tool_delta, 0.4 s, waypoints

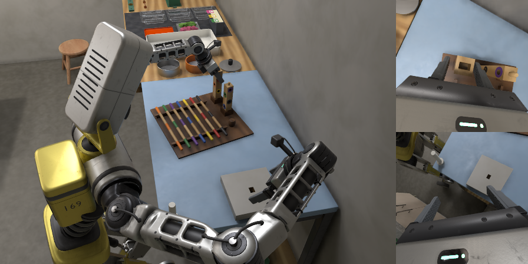R 187 751 605, -43 85 31, 58 0 81, 110. L 93 864 1310, 48 85 21, 40 0 -92, 56. Base. Camera 1005, 0 68 74, 100 0 0

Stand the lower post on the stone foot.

R500500500500500500500 L500500502500501500500 B500500500
